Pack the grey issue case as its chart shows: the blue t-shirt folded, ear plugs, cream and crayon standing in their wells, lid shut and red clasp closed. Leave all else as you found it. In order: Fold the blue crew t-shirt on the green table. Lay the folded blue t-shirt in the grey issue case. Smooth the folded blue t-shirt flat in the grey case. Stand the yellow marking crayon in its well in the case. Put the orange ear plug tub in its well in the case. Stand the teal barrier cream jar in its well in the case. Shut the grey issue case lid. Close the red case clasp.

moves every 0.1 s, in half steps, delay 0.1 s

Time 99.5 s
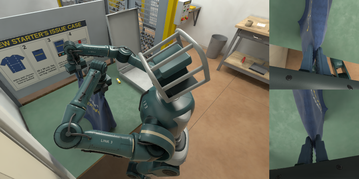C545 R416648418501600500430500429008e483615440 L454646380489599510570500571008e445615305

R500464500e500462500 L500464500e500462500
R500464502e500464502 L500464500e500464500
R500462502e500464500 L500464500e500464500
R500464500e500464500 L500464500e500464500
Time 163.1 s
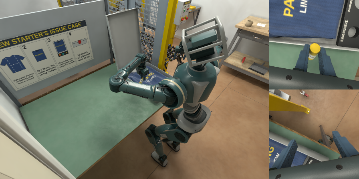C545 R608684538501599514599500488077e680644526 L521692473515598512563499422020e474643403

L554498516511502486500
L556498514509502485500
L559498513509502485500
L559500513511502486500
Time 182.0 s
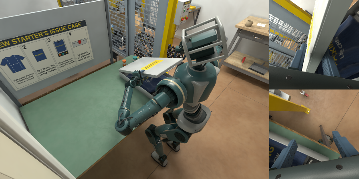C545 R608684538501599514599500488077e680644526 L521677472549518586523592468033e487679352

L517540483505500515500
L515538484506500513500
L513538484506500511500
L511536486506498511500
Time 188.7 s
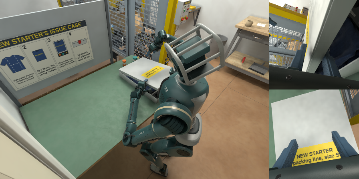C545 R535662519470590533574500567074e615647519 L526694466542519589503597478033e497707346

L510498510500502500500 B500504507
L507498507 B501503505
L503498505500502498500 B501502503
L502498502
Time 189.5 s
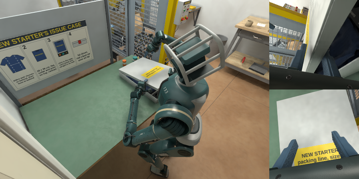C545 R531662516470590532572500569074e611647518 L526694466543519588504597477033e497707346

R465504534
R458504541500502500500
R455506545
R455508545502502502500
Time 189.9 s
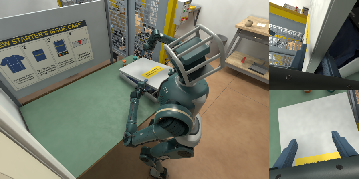C545 R523662524470590532573500569074e606645520 L526694466543519588504597477033e497707346

R456510541
R456512541
R458514541
R463514538502502500500
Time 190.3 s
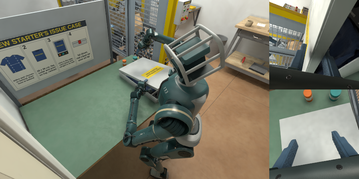C545 R513665534470590532573500568074e599644522 L526695466543519588504597477033e497707346

R463516536
R463518536
R465520536
R465520534502502502500
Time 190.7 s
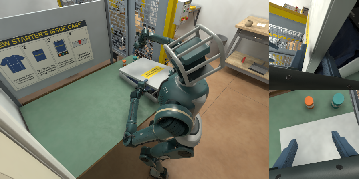C545 R505669542470590533574500568074e592643523 L526695466543519588504597477033e497707346

R466522532
R468522531
R468524531e476494500
R470524529502502502500
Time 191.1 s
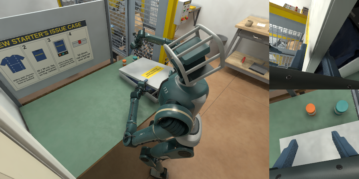C545 R498674550470589534574500567074e586643523 L526695466543519588504597477033e497707346

R471524527
R473528528
R473528526500502500500
R475528524
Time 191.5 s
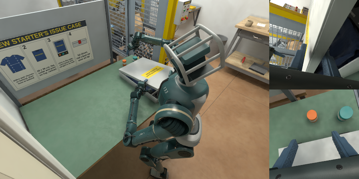C545 R491680556470589534575500566074e580643523 L526695466543519588504597477033e497707346

R475528524
R475528524502502502500
R478530520
R480530521
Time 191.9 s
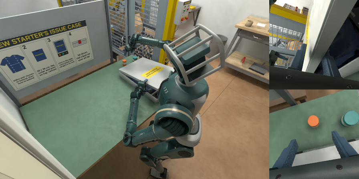C545 R486686561470589535576500565074e574644522 L526695466543519588504597477033e497707346

R480532519
R480532519
R483536517
R485542516
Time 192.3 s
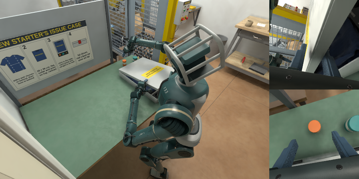C545 R481693566470589535576500565074e568646522 L526695466543519588504597477033e497707346

R485548514
R486548512
R490540508
R493530505
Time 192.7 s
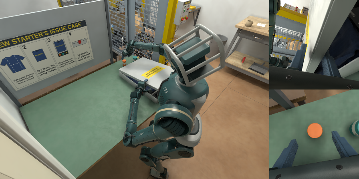C545 R478703569470589535576500565074e563650520 L526695466543519588504597477033e497707346

R497514504
hold
R500500500
hold
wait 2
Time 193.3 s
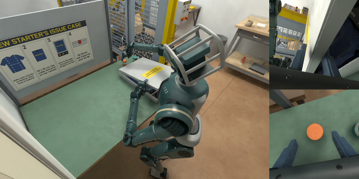C545 R477706569469588535576500565074e562651520 L526695466543519588504597477033e497707346

R497508504500500500497
R495518507
R492524511500502500497
R492526513500502500493
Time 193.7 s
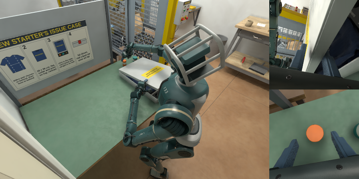C545 R477709570470588535576500565068e561652519 L526695466543519588504597477033e497707346

R492530513
R492530511502500500495
R492524511
R494520509
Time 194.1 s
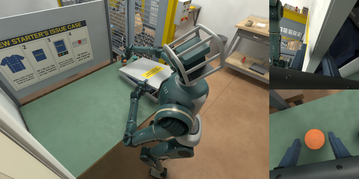C545 R475715573470588536576500564059e556655517 L526695466543519588504597477033e497707346

hold
R500504502
hold
R500500500500500500493
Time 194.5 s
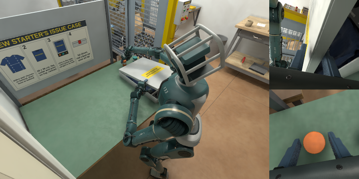C545 R474717574470588536577500564059e554657516 L526695466543519588504597477033e497707346

hold
hold
R500500500500500500497
R500500500500500500493
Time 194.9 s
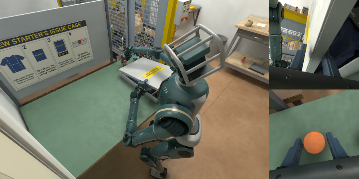C545 R474717574470588536577500564049e554657516 L526695466543519588504597477033e497707346

R500500500500500500493
R500500500500500500493
R500500500500500500493
hold
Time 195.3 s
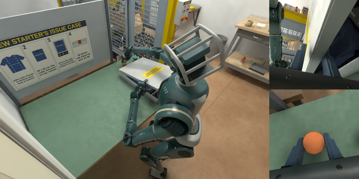C545 R474717574470588536577500564040e554657516 L526695466543519588504597477033e497707346

hold
R500500498500500500493
R500500498500500500504
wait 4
R500488502
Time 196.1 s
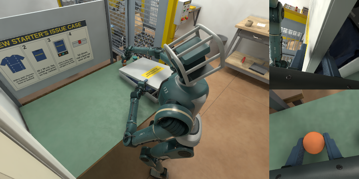C545 R474717574470588536577500564040e554657516 L526695466543519588504597477033e497707346

R500474502
R500458500
R500448500
R500448500
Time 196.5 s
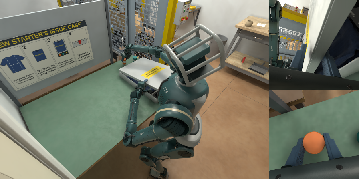C545 R474711574470588536577500564040e554654517 L526695466543519588504597477033e497707346

R500450500
R500452500
R500454498
R506456491
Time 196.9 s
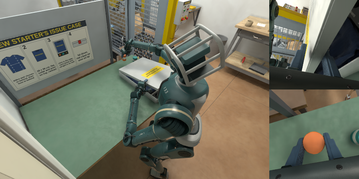C545 R474700574470588536577500564040e556650518 L526695466543519588504597477033e497707346

R513456486e523476508 Le500500502
R520458479
R525460474
R526462470
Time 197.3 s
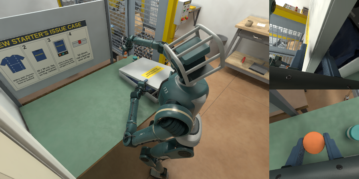C545 R477690570470588537577500564040e561645520 L526695466543519588504597477033e497707346

R528462468
R530464467
R530466467
R528470468
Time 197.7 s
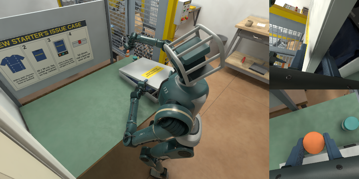C545 R484682563470588536577500564040e570643522 L526695466543519588504597477033e497707346

R528472470
R527476472
R529476473498498500500
R531474473
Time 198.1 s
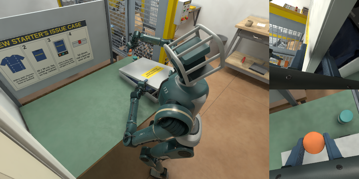C545 R490676556469588536576500565040e577642523 L526695466543519588504597477033e497707346

R531474473500498498500
R531474473
R533476473
R535478474498498500500
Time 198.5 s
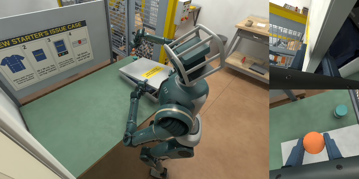C545 R497670550470588536576499566040e584642523 L526695466543519588504597477033e497707346

R536478472
R538478472
R537478474
R537478474500498500500
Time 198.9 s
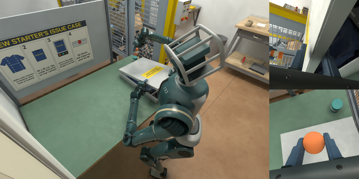C545 R505665544469588535575500566040e591642523 L526695466543519588504597477033e497707346

R539480473
R541482473
R541484473
R543484473498498500500
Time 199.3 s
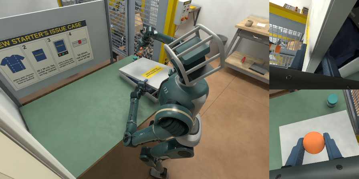C545 R514661538469588535574500567040e598643522 L526695466543519588504597477033e497707346

R543484473
R543486473
R546488472500498500500
R548490472
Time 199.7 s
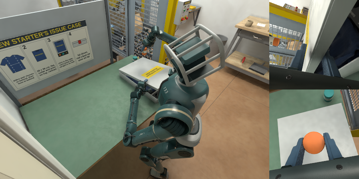C545 R524658532468588534574500568040e605645520 L526695466543519588504597477033e497707346

R545490474
R538492478
R527496485
R514498492
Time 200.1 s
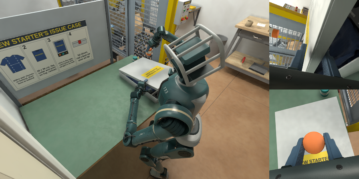C545 R533656526468588534573500568040e612647518 L526695466543519588504597477033e497707346

hold
R500500500
R500500500500498500500
hold
hold
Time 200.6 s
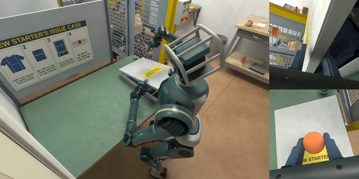C545 R534656526468588534573500569040e613647517 L526695466543519588504597477033e497707346

hold
L498498500 B499500499
L494498499 B499500498
L490500500500498500500 B498500496
L484500499500496500500 B496500494
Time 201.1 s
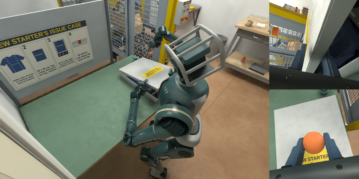C545 R535656526468588534573500568040e614647517 L526694466543519588504597477033e497707346

L480500498500496500500 B495501492
L478498498500496500500 B494501490
L474498495500496500500 B493501488
L470498495500494500500 B492500487
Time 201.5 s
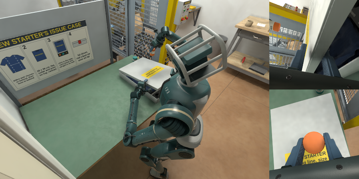C545 R541656526469588535575500566040e619647515 L526695466543519588504597477033e497706346

L469498494500494500500 B492500486
L466500496500494500500 B491501484
L462500495500494500500 B490501483
L458500495500492500500 B489501482
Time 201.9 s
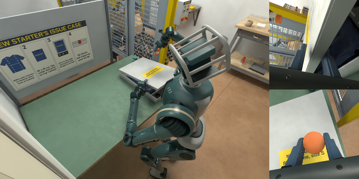C545 R551656526471588536578500563040e628647512 L526695466543519588504597477033e497705345

L456498494500492500500 B488501481
L454498494500492500500 B488501479
L452498493500490500500 B488501479
L452500495500490500500 B487501478
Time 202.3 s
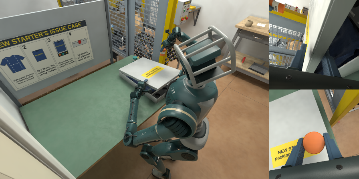C545 R564656525473588538581500558040e640647506 L526694465543519588504597477033e498704345

L450500495500490500500 B486501477
L450498493500492500500 B486501477
L450498493500492500500 B486501477
L448500493500490498500 B486501476
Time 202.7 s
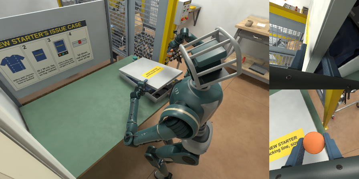C545 R580656523476588540585500552040e654647499 L526694466543519588503597477033e499703345

L448500493500490500500 B486501476
L450500493500490500500 B486502476
L450500495500490500500 B486502477
L450500493500490500500 B487501477
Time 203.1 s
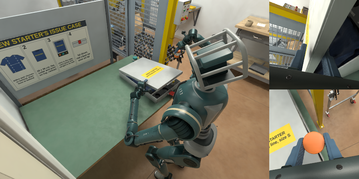C545 R595656520479588541589500546040e668647490 L526695465542519589504597478033e499702344

L450498493500492500500 B487501477
L452500493498492498500 B487501478
L454498496500490500500 B487501479
L456498494500492500500 B488501480
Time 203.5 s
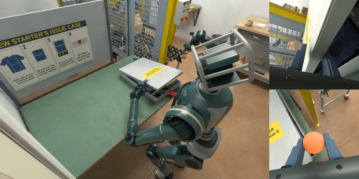C545 R610656516482588543592500539040e680647481 L526695466543519588504597477033e500701344

L458500495500492500500 B489501480
L460500495500492500500 B489501482
L464500498500494500500 B490501483
L466498496500494500500 B491501484
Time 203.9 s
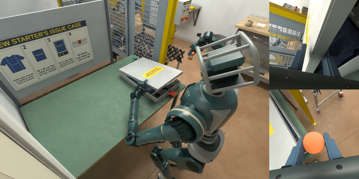C545 R622656511484588544594500534040e690647473 L526695466543519588504597477033e501700344

L468498496500494500500 B492500486
L472500497500494498500 B492500488
L476500498500494498500 B493500489
L480500498500496500500 B494501490
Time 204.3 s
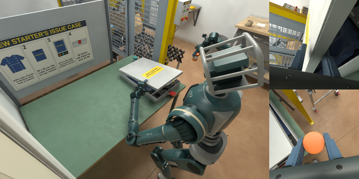C545 R631656508486588544595500530040e698647466 L526695466543519589504597477033e502699344

L484498499 B495501492
L488498500500498500500 B497500494
L492498499 B498500496
L496498501500498500500 B499500497
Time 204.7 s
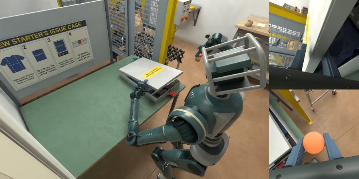C545 R635656506487588545596500528040e701647462 L526695466543519588504597477033e502699344

hold
hold
L500486502498500498500
L499470504495500493500
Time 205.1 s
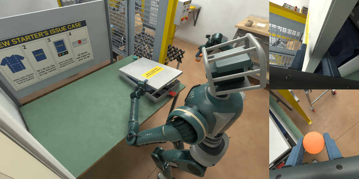C545 R636656506487588545596500527040e702647461 L526695466543519588504597477033e502699344

L497460506494500491500
L497458508494498491500
L494456509492496488500
R500502500 L492452511492496486500
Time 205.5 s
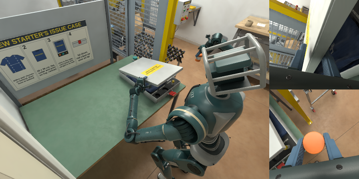C545 R636656506487588545596500527040e702647461 L525686467543521588511595472033e500695346

R498510502500496500500 L487448514492498486500
R494522501500490500500 L487448516490498486500
R489536502500484500500 L484448520489496484500
R485544503500480500500 L482448521489494484500
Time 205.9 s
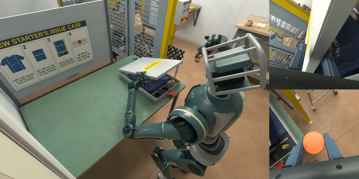C545 R634659506485588544595500532040e703648460 L522675470544522587521591466033e497690351

R484548501500478500500 L480448523488494486500
R482548501502478502500 L479448525488496486500
R480544498502478502500 L477448526489494484500
R480540496500476500500 L475450528489494484500
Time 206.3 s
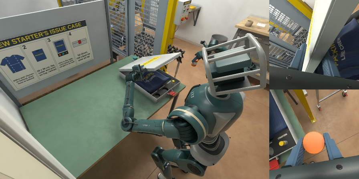C545 R630670506478588541588500547040e706649457 L517664475543525587533585459033e495682358

R480534496500476500500 L474452530488494486500
R478528496500480500500 L472454532488494486500
R479522494500486500500 L472458530488494486500
R477518492500490500500 L472462530488494486500
